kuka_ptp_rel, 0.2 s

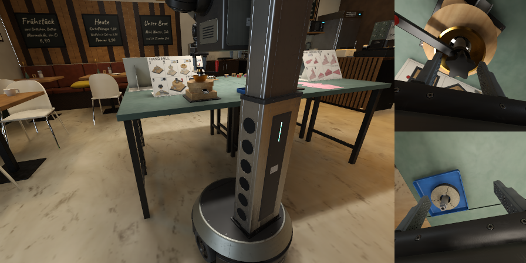R joints 121 45 -121 118 -73 15 -98, 467 -326 1032, 0 0 -100, 97 -22 0, 110. L joints 116 -11 -125 96 -48 21 -156, 468 -36 970, 0 0 -100, -12 99 0, 62. Torso joints 756. Base. Camera -562 578 1049, 80 -45 -40, -50 -86 -4

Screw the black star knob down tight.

R: PTP_REL {A1 0.04, A2 -0.06, A3 0.05, A4 0.13, A5 -0.02, A6 0.00, A7 0.18}
R: GRIP(110.0)
L: PTP_REL {A1 1.84, A2 1.76, A3 0.74, A4 1.91, A5 -0.36, A6 0.75, A7 -0.06}
L: GRIP(101.9)
